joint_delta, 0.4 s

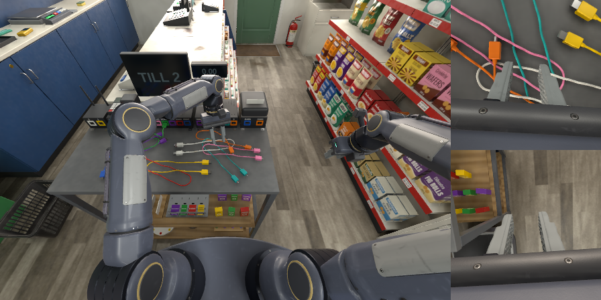R joints -3 1 -26 110 -13 43 -19, 415 -385 1010, 34 1 -94, 1 -100 0, 31. L joints -6 62 29 53 -29 94 -128, 541 25 951, -32 -10 -94, -30 95 1, 32. Torso joints 498. Base. Head 0 52. Camera 48 -4 1505, 62 0 -79, 0 -100 0

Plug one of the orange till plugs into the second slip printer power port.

R497498503502494501509500 L504497500505500497498500 B501437499 E500499
